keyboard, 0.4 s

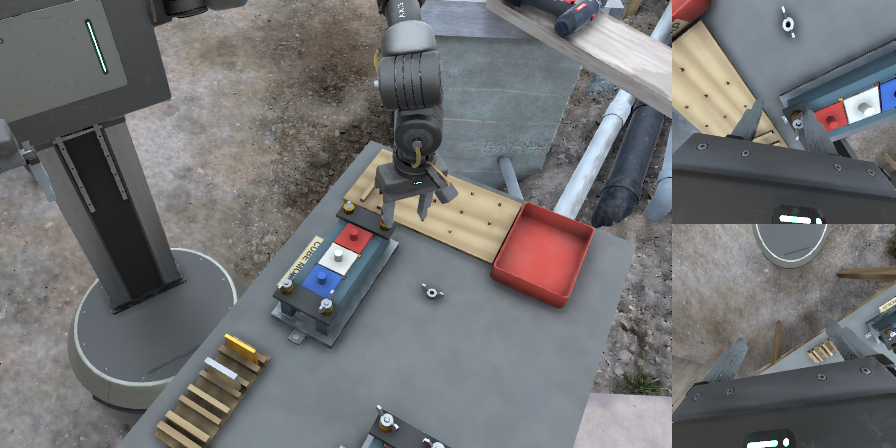R -451 579 513, 0 100 0, 85 0 53, 110. L 130 760 663, 0 100 0, -94 0 -33, 56. Base. Camera 1716, 1 76 64, 100 -1 0

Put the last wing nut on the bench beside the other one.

L> a11 f1 w3 q1
